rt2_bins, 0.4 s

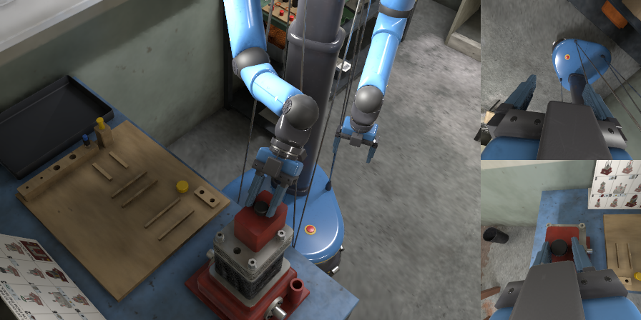R 604 62 1134, 70 -12 -70, -17 -98 0, 42. L 161 216 892, 0 0 -100, 0 -100 0, 94. Base. Camera 1188 217 2040, -59 -21 -78, -35 93 2

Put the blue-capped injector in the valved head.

0 127 129 128 128 128 128 141 128 128 128 128 128 128 0 128 128 128
